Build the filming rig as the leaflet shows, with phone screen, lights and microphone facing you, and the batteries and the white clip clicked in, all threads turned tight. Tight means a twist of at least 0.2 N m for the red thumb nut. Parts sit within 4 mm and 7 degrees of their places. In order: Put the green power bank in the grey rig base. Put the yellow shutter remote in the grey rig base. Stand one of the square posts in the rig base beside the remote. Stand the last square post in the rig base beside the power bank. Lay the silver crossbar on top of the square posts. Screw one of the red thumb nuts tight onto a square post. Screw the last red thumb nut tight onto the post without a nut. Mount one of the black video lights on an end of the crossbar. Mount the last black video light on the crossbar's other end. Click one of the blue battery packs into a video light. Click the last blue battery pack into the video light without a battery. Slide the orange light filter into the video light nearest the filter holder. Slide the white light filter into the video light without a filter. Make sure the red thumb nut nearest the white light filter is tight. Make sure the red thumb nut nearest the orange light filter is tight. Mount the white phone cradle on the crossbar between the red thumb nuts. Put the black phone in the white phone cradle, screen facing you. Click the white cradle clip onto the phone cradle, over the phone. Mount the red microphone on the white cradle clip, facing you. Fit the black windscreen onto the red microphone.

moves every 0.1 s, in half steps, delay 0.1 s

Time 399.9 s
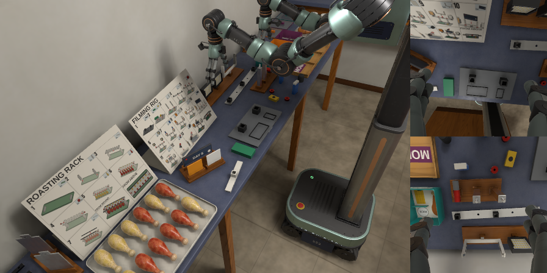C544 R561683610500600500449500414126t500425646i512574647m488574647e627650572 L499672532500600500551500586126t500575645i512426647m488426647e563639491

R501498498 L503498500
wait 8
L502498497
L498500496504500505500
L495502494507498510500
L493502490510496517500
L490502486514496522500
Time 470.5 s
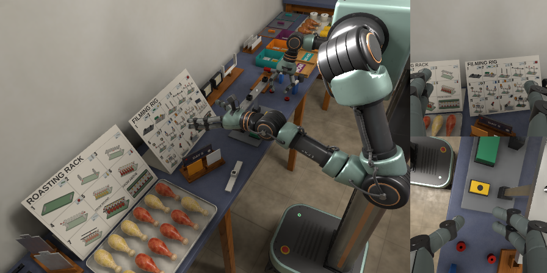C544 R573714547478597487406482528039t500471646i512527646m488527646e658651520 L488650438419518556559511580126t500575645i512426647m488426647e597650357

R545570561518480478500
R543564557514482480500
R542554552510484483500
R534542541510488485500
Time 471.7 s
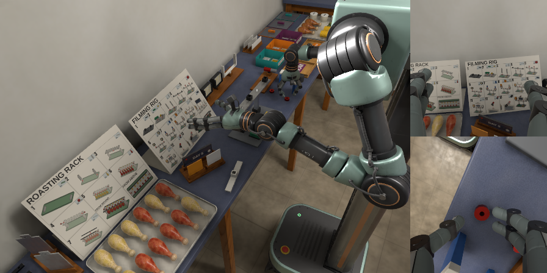C544 R588736566500600500400500507039t500471646i512527646m488527646e649654521 L487650438419518556559511580126t500575645i512426647m488426647e597650357

R497532500t500512500i500489500m500489500
R498526499t500505499i500497500m500497500
R500516500t500502500i500499500m500499500
R501504498t500504500i500495500m500496500
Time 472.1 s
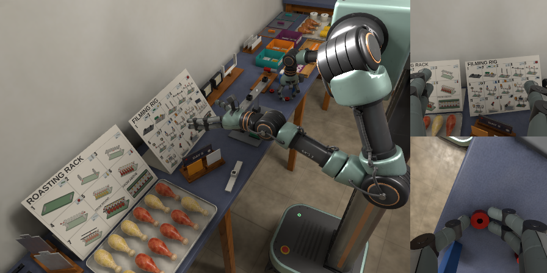C544 R587742566500600500400500507027t500478645i512522646m488522646e646655520 L487651438419518556559511580126t500575645i512426647m488426647e597650357

Rt500504500i500495500m500496500
Rt500504500i500495500m500496500
Rt500505498i500497499m500497499
Rt500513495i500490497m500491497
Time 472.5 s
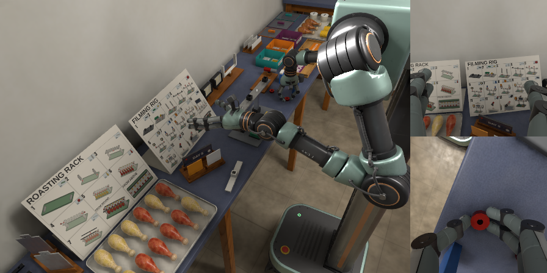C544 R587742566500600500400500507020t500482646i512519647m488518646e646655520 L487651438419518556559511580126t500575645i512426647m488426647e597650357

Rt500521490i500484493m500485494
Rt500521490i500483493m500484494
Ri500483493m500483494
Rt500520491
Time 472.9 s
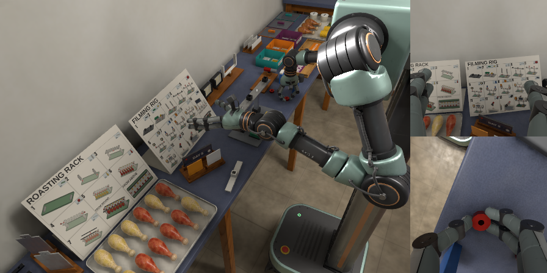C544 R587742566500600500400500507015t500484644i512517646m488517646e646655520 L487651438419518556559511580126t500575645i512426647m488426647e597650357

hold
hold
R500486497502498501500
R496474495502494501500
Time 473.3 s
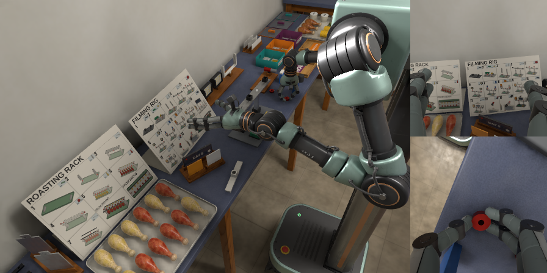C544 R587741566500600500400500506015t500485644i512517646m488517646e646655520 L487651438419518556559511580126t500575645i512426647m488426647e597650357

R490464490502490504500t500518492i500484494m500484494
R480458486501486508500
R478458482502484511500
R480464483502486511500
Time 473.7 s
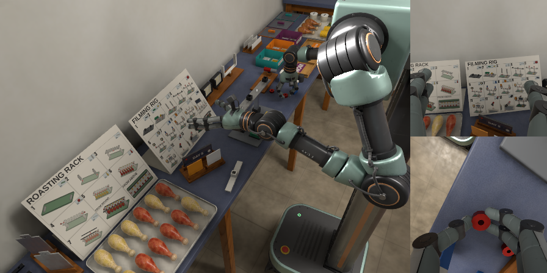C544 R583733564494600502400494497015t500484644i512517646m488517646e650654520 L487651438419518556559511580126t500575645i512426647m488426647e597650357

R488478489501492508500
R496490495t500517492i500485494m500485494
hold
Rt500517493
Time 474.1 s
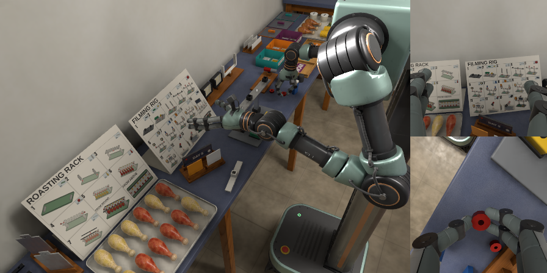C544 R582730562491600502401491493015t500484644i512517646m488517646e652654520 L487651438419518556559511580126t500575645i512426647m488426647e597650357

B499500500
B491500500
B479500500
B472500500
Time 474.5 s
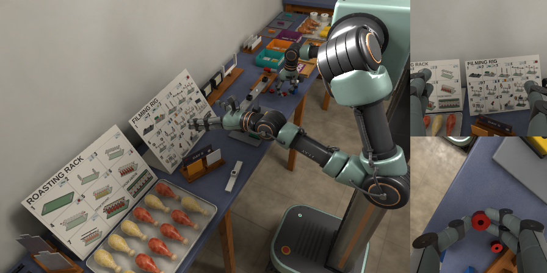C544 R584731561491600502401491493015t500484645i512517646m488517646e656654518 L489651437419519556559511580126t500575645i512426647m488426647e601650355

Ri500486495m500486495 B476500500
hold
hold
hold
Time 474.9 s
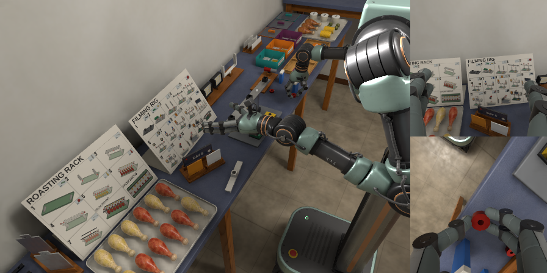C544 R593729556490599502401490493016t500484645i512517646m488517646e661654514 L499649431419517556558511580126t500575645i512426647m488426647e606650352

hold
Rt500516493i500487495m500487495
hold
hold
